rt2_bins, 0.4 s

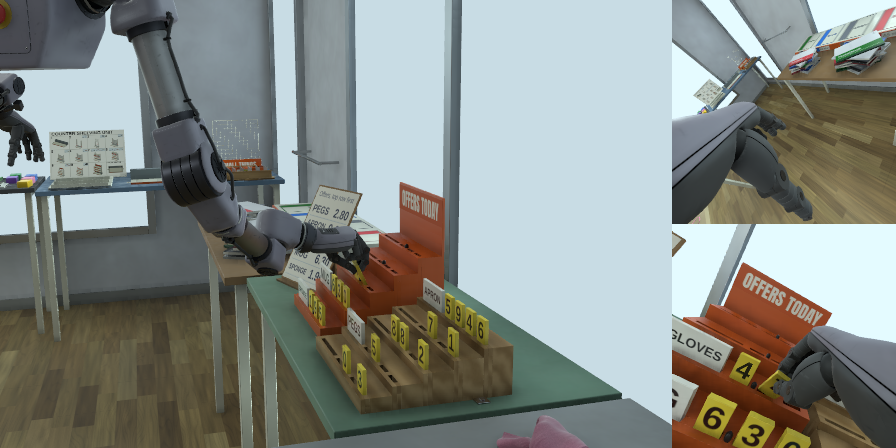R 417 -519 137, 40 -38 -83, 37 -76 53, 0, tips 15 39 123, 21 54 125, 5 54 125, -12 43 56, -28 40 51. L 592 424 346, 0 0 -100, -100 0 0, 96, tips 15 12 123, 26 -105 124, 5 -106 125, -16 -106 122, -40 -102 103. Base. Camera -1168 -868 547, 95 24 -19, 24 -97 -2

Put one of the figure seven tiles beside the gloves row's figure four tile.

0 138 120 123 163 174 137 254 128 128 128 128 128 128 128 128 128 128 128 128 128 128 128 128 128 128 128 128 128 0 128 128 128 128 128 128 128 128 128 128 128 128 128 128 128 128 128 128
